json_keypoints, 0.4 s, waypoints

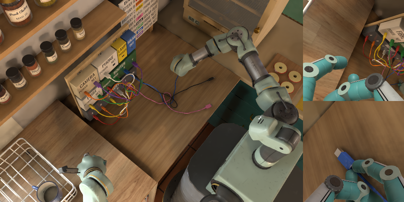R 576 -380 15, 30 -57 -77, -36 68 -64, 14, tips 0 28 102, 8 2 145, -8 1 145. L 486 337 298, 58 -27 -77, 70 -31 64, 29, tips 0 -29 102, 17 -9 146, -17 -9 146. Base. Camera 148 435 1333, 27 -36 -89, -77 -64 2
{"right": {"points": [539.6, -312.2, 106.7, 581.8, -391.9, 25.6, 569.5, -368.8, 3.7], "thumb": [0.0, 28.5, 102.2], "index": [8.2, 2.0, 145.1], "middle": [-8.2, 1.2, 144.7]}, "left": {"points": [416.2, 369.6, 390.3, 502.9, 329.7, 313.5, 468.5, 344.9, 282.3], "thumb": [0.0, -28.7, 102.2], "index": [16.9, -9.4, 146.3], "middle": [-16.7, -9.5, 146.3]}, "base": [0.0, 0.0, 0.000]}

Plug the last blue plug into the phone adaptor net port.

{"right": {"points": [539.5, -311.8, 107.4, 579.2, -386.7, 21.9, 572.0, -373.2, 9.0], "thumb": [0.0, 27.8, 99.7], "index": [-2.3, 0.9, 140.1], "middle": [1.8, 2.0, 140.4]}, "left": {"points": [415.4, 370.0, 390.5, 502.2, 330.1, 313.9, 467.7, 345.4, 282.6], "thumb": [0.0, -28.6, 102.2], "index": [16.5, -8.7, 146.4], "middle": [-16.6, -9.5, 146.4]}}
